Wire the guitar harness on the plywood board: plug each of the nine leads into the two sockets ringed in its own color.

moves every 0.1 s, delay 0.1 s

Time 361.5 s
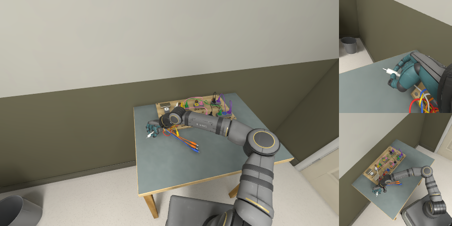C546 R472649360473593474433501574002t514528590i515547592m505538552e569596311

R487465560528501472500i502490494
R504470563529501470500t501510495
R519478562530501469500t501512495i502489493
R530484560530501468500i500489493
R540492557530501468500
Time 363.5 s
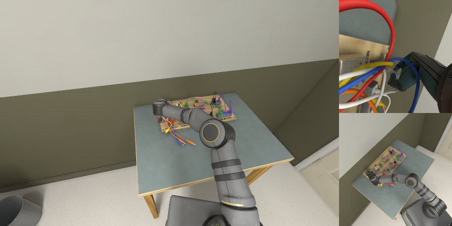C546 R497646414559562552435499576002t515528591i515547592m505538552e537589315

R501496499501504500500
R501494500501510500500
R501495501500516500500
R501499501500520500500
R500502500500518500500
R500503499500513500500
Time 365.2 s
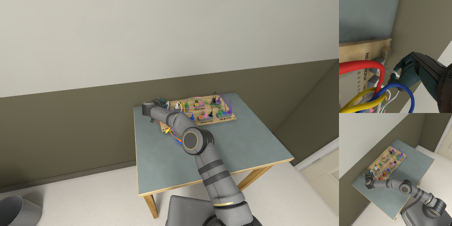C546 R497646414578551537456502590002t515528591i515547592m505538552e522599315

R500503500501498491500
R500503499
R502503500
R502503500
hold
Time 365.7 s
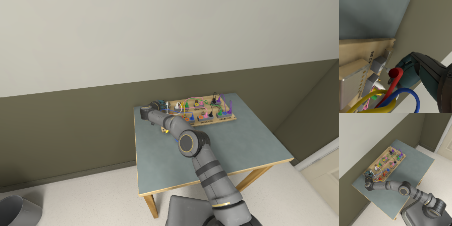C546 R497647414582541540454507588002t515528591i515547592m505538552e520602315

R501502500
hold
hold
hold
R501501500t501507497i502492496
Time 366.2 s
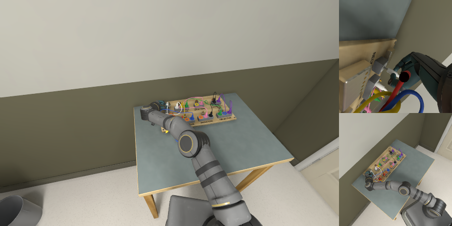C546 R497648414582541540454507588002t514528591i515547592m505538552e520602315

R501502500499500499500t501510495i502489494m500500501
R501504500t501512494i502488493
R501507499t502514493i502486491
R501509498t503516491i502483488
R501509498t503518490i502482486m500500499
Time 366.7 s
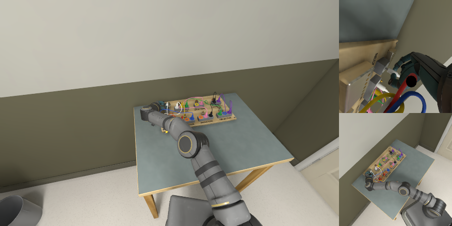C546 R497649414582541540454508588001t514529591i516547593m505538553e519603315

R501509499t504520488i504480485
R501511499t505522486i506479483
R501512499t505522485i505478481
R501513499t506522485
R501512499
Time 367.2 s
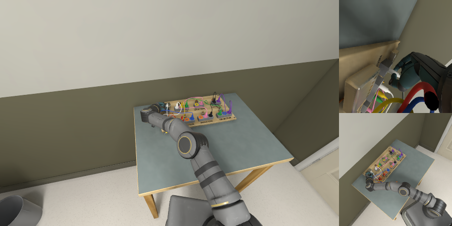C546 R497651414582540540454507588000t513529590i515547593m505538552e519605315

R501511499
R501507499
R501503500
hold
hold
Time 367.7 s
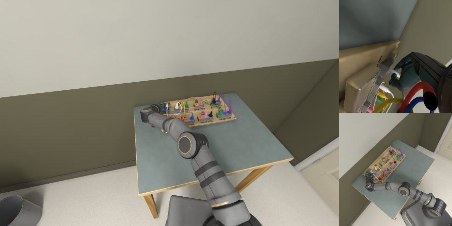C546 R497652414582541540454507588000t513529590i515547593m505537552e519605315

R501503499
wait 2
R501502499t504517489i504482487
R501500499t501506497i501493496
R501498500t500499500i500501500
R502495500500500502500t500499500
R503490500501501505500t500498500i500502500
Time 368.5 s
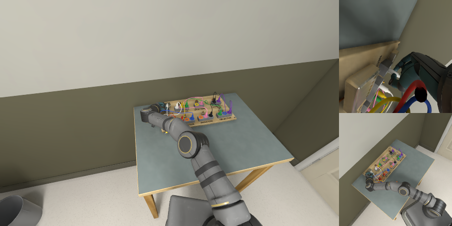C546 R497651414582541540454508588002t513528591i515548593m505537552e519604315

R504484500501502509500t500497500i500502500
R504483500501503510500t499494501i499507499m500500502
R503486500501503510500t500495500m500500505
R502492500501502507500t501498500i499504499m500498506
Rt502500499m500499506
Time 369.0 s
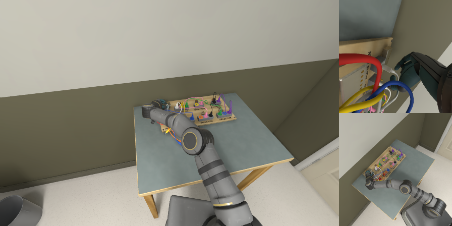C546 R497646413578549538456501590010t513523591i515554592m505537554e522599315

Rt502501500i500499500m500500505
Rt501501500
Rm500500503
Rt500502500i501497500
Rt500504500i501494500m500500501
R500499499
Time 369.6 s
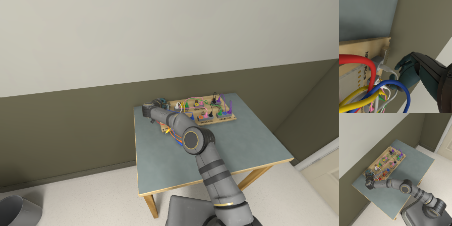C546 R498646414577551538457499590008t515525591i515554592m505536562e523598315

Rt499503500i500494500
Rt499502500i500494500
Rt499502500i500494499
Rt500503500i501494499
Rt500504500i501495499
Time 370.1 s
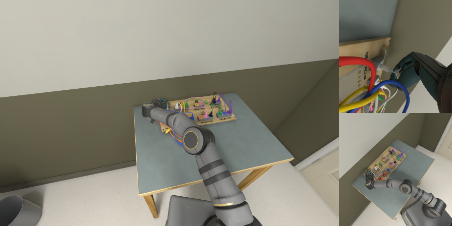C546 R497645413577551538457499590000t515529591i516545592m505536562e523598315

Rt500504500i501497499
Rt500505499i500500499
Rt500505499
Rt500505499
R501501500t500505499
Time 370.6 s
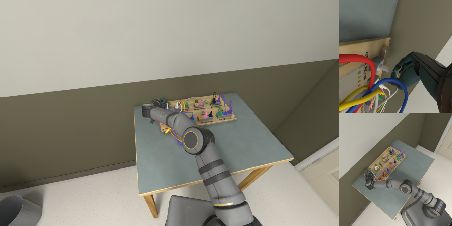C546 R497645413577551538457499590000t515532591i516545592m505536562e523598315

R502505500t500501499
R502509500t501503498i501496498m500500499
R502513500t501504497i501494497m500500497
R501517501
R501519501t502505498i501493497m500500497
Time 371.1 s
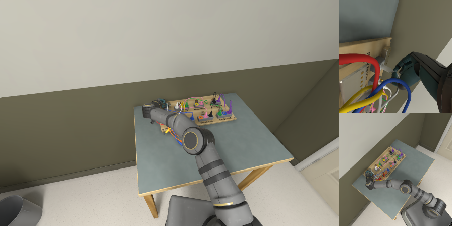C546 R497647414577551538457499590000t513533590i516546592m505537561e523599316

R502520501t503507497i501492496m500500497
R502521500
R502519500t504508497i502491496m500500497
R501512500
R501505500m500500497e505501502
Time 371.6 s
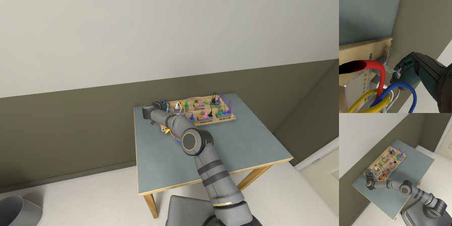C546 R497648415577551539457497590000t512533589i516546591m505537557e522600317

R501505500e504501502
R501505500
Rm500501498
hold
hold
R501503500t502507497i500492495
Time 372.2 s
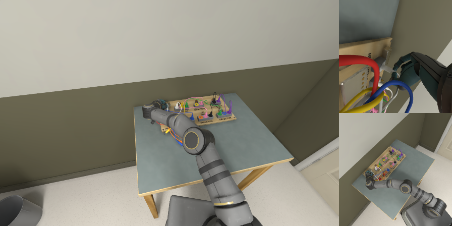C546 R497647414577551538457498590000t514533590i518546592m505538553e523600316

R500501499t501499500i499499498m500499504
R496497497t500490501i497508499m500498507
R492492493t499487501i496513499m500500506
R490481489500498500500t499487502i497514500m500500505
R490473485502495500500t500493500i498508500m500500504
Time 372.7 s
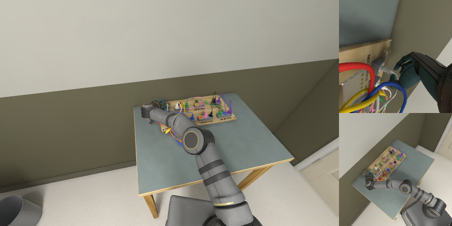C546 R496646412577551538456499590009t514524591i516554592m505536559e523599315

R494470483504488501500t500496499m500500503
R499471481505480502500i499500500
R504472479505473502500t500500499
R508474476504467501500t500501500
R511476473503463499500e552453468
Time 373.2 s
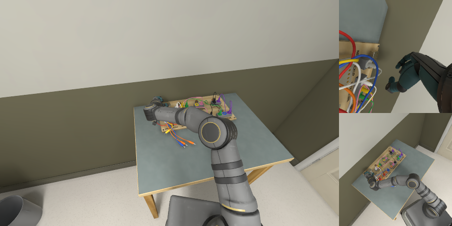C546 R493633405563549560434492575017t514519590i514560592m505537562e534581311

R513479471500460498500e553461465
R516483470497459496500e553471465
R517487471493459494500e552482468
R518491472491461492500
R519493474489464491500
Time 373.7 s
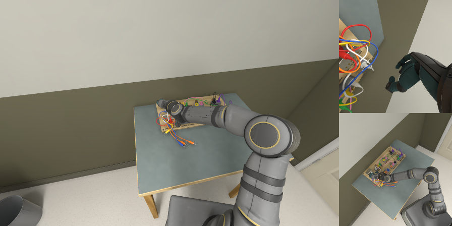C546 R497625395525549584405496531016t514519590i514560592m505537562e556565296

R518495476487467490500
R518497478486469490500
R517500479484471489500
R516502480482472488500
R516505480479473486500
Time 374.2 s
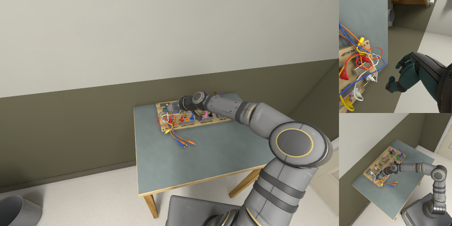C546 R503625382490566575404513476016t514519590i514560592m505537562e567564290

R516508480477474484500
R516513479475476483500
R515517479473477481500
R514523480470480480500
R514529481468481478500
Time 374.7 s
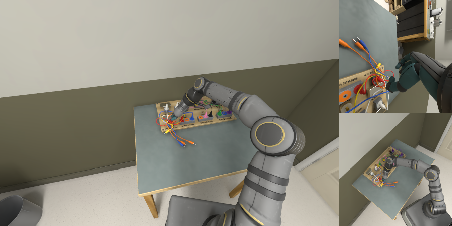C546 R509631372487591540425517436016t514519590i514560592m505537562e562569298

R513536481467484478500
R512542482468487478500
R510543483474491481500
R508542486480494486500
R507532489488497492500
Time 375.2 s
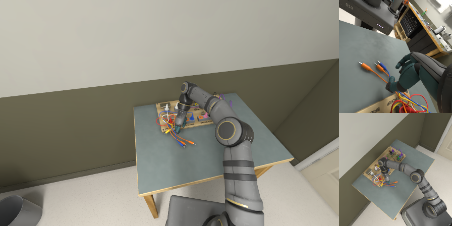C546 R515647362512599495443503418016t514519590i514560592m505537562e549587314

R505523493
R503512496499499499500
hold
hold
hold
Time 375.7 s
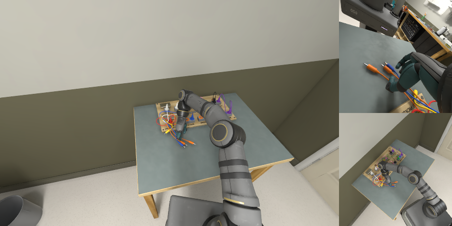C546 R517655359517598488445500416016t514519590i514560592m505537562e546593316

R506501498t500502500i500497500
R513503496500499500500i500498499
R522508493500496500500t500504499i501495498m500500498
R528513490500494500500t500499500i500499500m499500500
R526517490500495500500t500502499i500497499m500500499
R521518493500497500500t500500501i500501501m500500501
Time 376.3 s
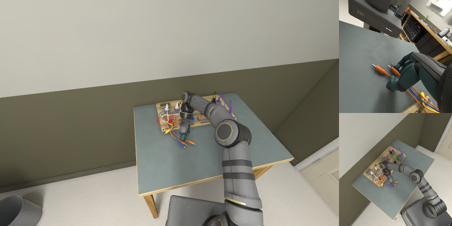C546 R522657358518598489448500415012t514522590i514556590m505537562e550591315

R512515496t500501500i500498500
R506511497500499500500t500500501i500501501
R501506496
R499502495
R498500496
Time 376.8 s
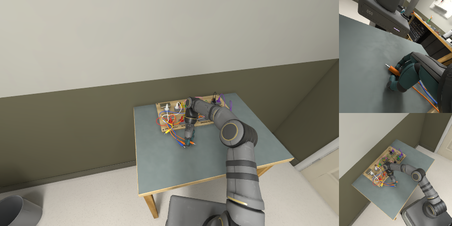C546 R528664355518598490451500413011t514522591i515556591m505537562e553591315

hold
R500500499
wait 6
Rt501499500
hold
R500500500
hold
hold
Rt500505500i501495500
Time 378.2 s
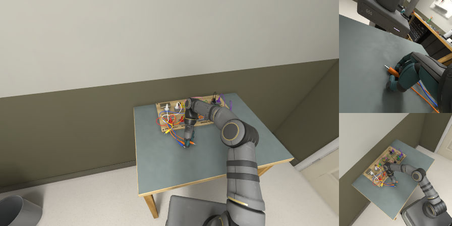C546 R528664354518598490451500413012t515522590i515556592m505537562e554590314

Ri500495500
Ri500495500
Ri500495500
Rt500502500i501495500
Ri501495500
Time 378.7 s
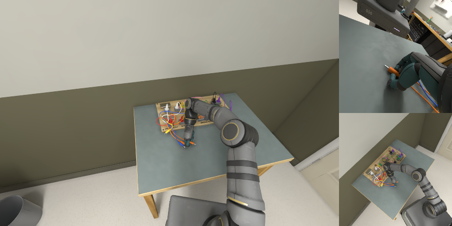C546 R528664354518598490451500413005t515526591i515550592m505537562e554590314

Rt499499500i500499500
Rt500502498i501497498m500500499
Rt500506496i501493495m500500497
Rt501510495i502491494
Rm500500497
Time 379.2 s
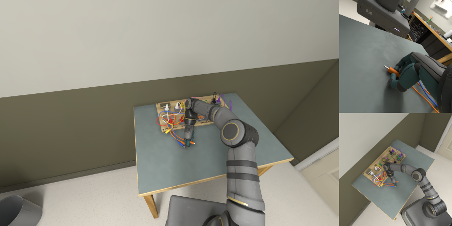C546 R528664354518598490451500413002t515527589i516547591m505537560e554590314

Rt501510497i501491496m500500497
R501498499
R501495499m500500497
R500491500t502509496i502490495
R500487500
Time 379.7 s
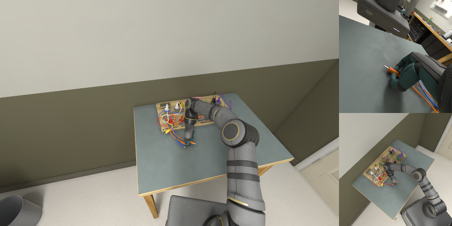C546 R528663354518598490451500413001t515528590i515547592m505537556e554590314

R500488500i502490494m500500498
R501492500
hold
Rm500501498
hold
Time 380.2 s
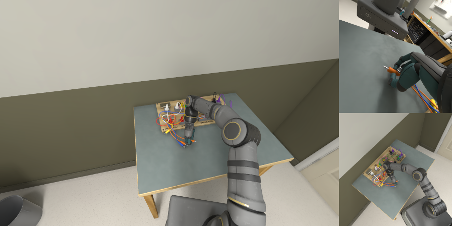C546 R528660354518598490451500413001t515528590i518547592m505537554e554588314

hold
R504499496500497500500t501507497i499492495
R508499493500493501500t501505498i499493496
R512500490500485503500t501504499i499494497
R515500489501478504500t501504499i500496498
R514501489501474505500t501503499
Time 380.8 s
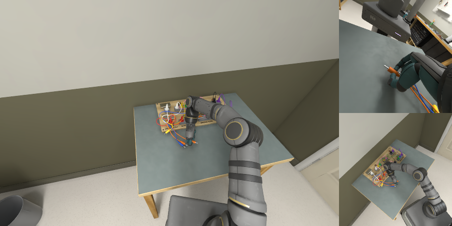C546 R530660352518598491458499409002t515528590i516547592m505538553e555587313

R513501490501473504500
R511503492501475504500i501497498m500500501
R510503493501478503500t500503499
R507505494500483503500
R506507495500488502500m500500501
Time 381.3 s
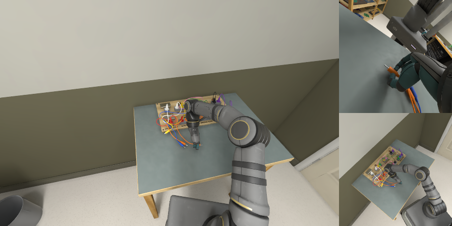C546 R535661348513599499496500400003t516527590i516547592m505538553e556582310

R504507497
R503506499500497499500m500499501
R501505500501499493500
R500504500501500486500
R499502500502500482500m500500501
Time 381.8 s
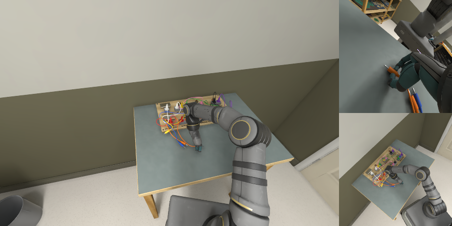C546 R536664347514599501507500400003t516527591i516547592m505537554e556582310

R500501500502500480500
R500501500502500480500
R500502500501500479500
R500502500501500479500
R500502500502500479500
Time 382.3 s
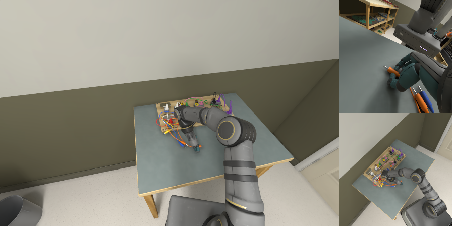C546 R537664347539592503507500400003t516527590i516547591m505537555e547585313

R501502500502500479500
R501502500502500479500
R501503500501500480500
R501503500501500481500
R501502500501500487500
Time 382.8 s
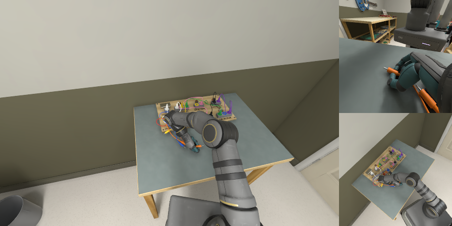C546 R538664347568573504507500400003t516527590i516547591m505537555e537590316

R501502500501500493500
hold
hold
hold
R502499500t500506497i500495498
R502496500t500510495i501492496
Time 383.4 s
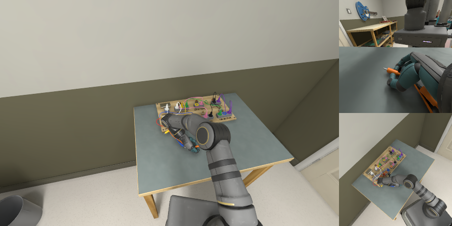C546 R538664347576564505507500400003t516527590i516547591m505537555e534593316

R502490500t501511495i502491495m500500499e497492497
R501485499t501509496i502491496m500501498e496488495
R501480499e497486495
R501479500t500507497i498492496
R501485500t500504498i497495497m500500499
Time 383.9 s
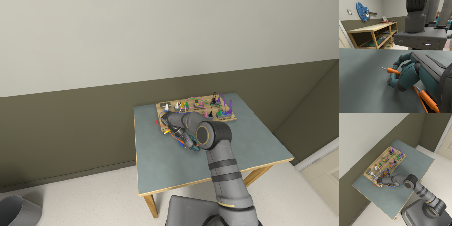C546 R538659347576564505507500400002t516528590i519547592m505538554e533589315

Ri498495497
Rt501505498
R501499500i501496498
hold
hold
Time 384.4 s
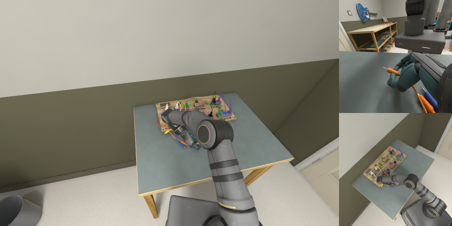C546 R538656347576564505507500400003t516527590i515547592m505538553e533587314

hold
R500493503501501504500
R500486506504502509500
R500476512508506518500
R500469515512509526500
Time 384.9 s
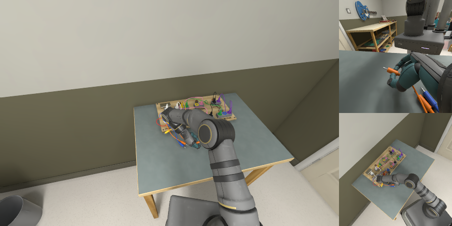C546 R538654348574567505506502400003t516527590i516547592m505538553e535585313

R500466518515512530500
R500468518517515532500
R500473518519517531500
R500476518520519530500i501494497
R499480518520521528500t500507497i501493496
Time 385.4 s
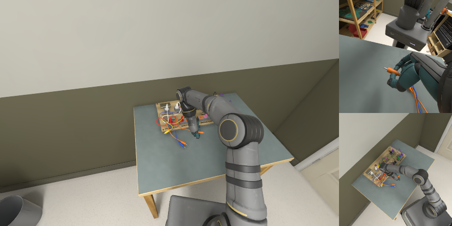C546 R536642355541590513481522404002t516527590i516547592m505538553e547573305

R499483517520523527500i501492496
R499486517520525525500t501509496i502492495
R499488516521527523500t501510496i502491495
R498490516521528521500t501511495i502490494
R497492516521530519500
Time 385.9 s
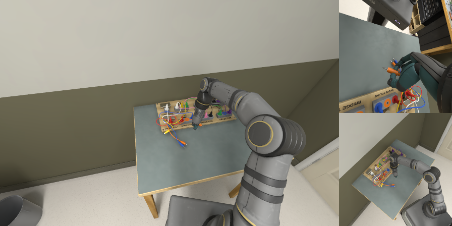C546 R535635364512593534439534428002t516528590i517547592m505538553e557563294

R496494516520531517500
R496496517520532516500
R495498517519532514500
R495500517519533512500
R495501516518534510500
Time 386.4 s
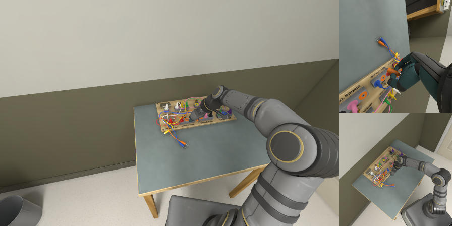C546 R533632372511581557407530476002t515528590i516547592m505538553e559556282

R495502516517535509500
R495503516516535507500
R494504516515535505500
R493505516514534504500
R493505516513534503500e472502515
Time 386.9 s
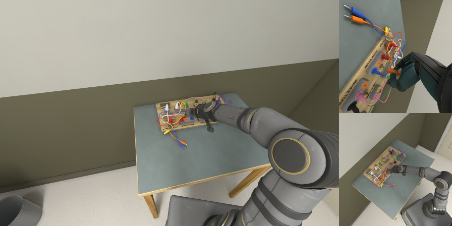C546 R531632380535568564407517533002t515528590i516547592m505538553e555553278

R493505516512534501500e475507522
R494507516510535500500
R494510515509535498500
R494513515508535498500
R494515514507534497500
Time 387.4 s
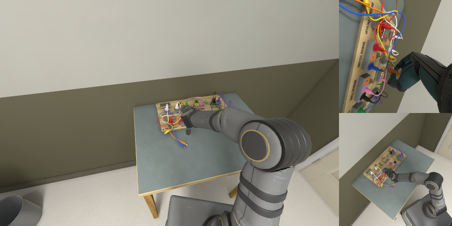C546 R530635386565559548437505578002t515528590i516547592m505538553e545557288

R495517513506532497500
R496519509504526497500
R497520506502518497500
R498517503501509498500
R500513502
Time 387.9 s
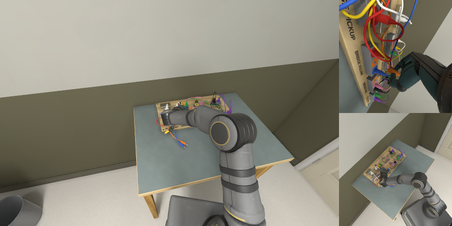C546 R529641390582554521475500597002t515528590i516547592m505538553e537571304

R501508501
hold
hold
R500500500500500500500
hold
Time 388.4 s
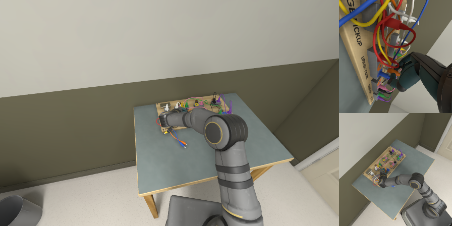C546 R528646391583552517480500598002t515528590i516547592m505538553e535574306

hold
R501501500502501498500
R501503501503501497500
R500504501503501497500
R500504500
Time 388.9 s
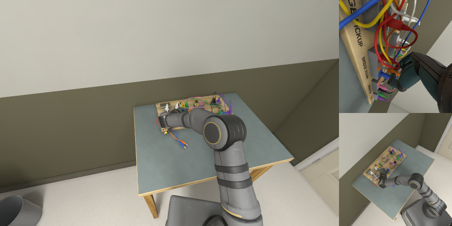C546 R528646391584551517481499598002t515528590i516547592m505538553e534575307

R501504500
R502504500
R501503500
R501502500
hold
